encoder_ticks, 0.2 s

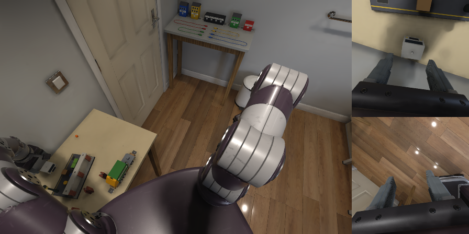R joints 55 0 72 90 9 1 -154, 257 -470 159, 17 -24 -96, -99 -2 -17, 64. L joints 33 57 31 54 -7 29 28, 492 484 86, 10 14 -99, -82 58 0, 70. Torso joints 870. Base. Camera 7 -26 883, 51 -21 -84, -38 -93 0
2677,2043,2869,3072,2150,2064,295,64,2422,2700,2400,2664,1963,2374,2366,70,870,0,0,2048

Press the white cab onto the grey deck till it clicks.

2677,2043,2869,3073,2150,2064,296,64,2424,2742,2399,2640,1960,2358,2369,70,870,0,0,2048
